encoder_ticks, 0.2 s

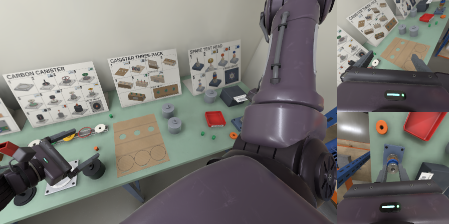R joints -43 137 -66 92 30 30 -139, 212 -674 112, 0 0 -100, 99 -11 0, 30. L joints 27 62 -35 127 -41 -1 -137, 456 48 238, 37 -81 -45, -91 -22 -34, 110. Torso joints 825. Base. Camera 116 -50 652, 51 -40 -76, -61 -79 0
1554,3605,1298,3091,2386,2395,471,30,2356,2748,1655,3498,1576,2037,488,110,825,0,0,2048

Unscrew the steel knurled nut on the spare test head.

1555,3605,1297,3091,2386,2395,472,42,2356,2748,1656,3498,1576,2038,488,110,825,0,0,2048
